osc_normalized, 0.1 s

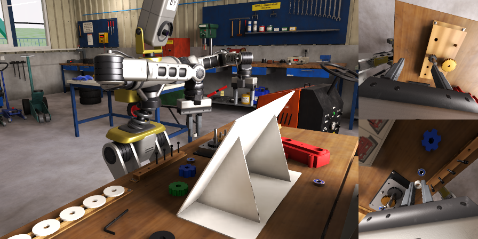R 372 -142 108, 0 0 -100, -56 -83 0, 17. L 328 331 132, 0 0 -100, 100 1 0, 70. Base. Camera 944 -956 412, -60 76 -25, 79 61 -2

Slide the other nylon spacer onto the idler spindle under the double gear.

[0.012, 0.142, 0.034, -0.005, 0.013, -0.031, 1.00, 0.000, 0.000, 0.000, 0.000, 0.000, 0.000, -0.28, 0.000, 0.000, 0.000]
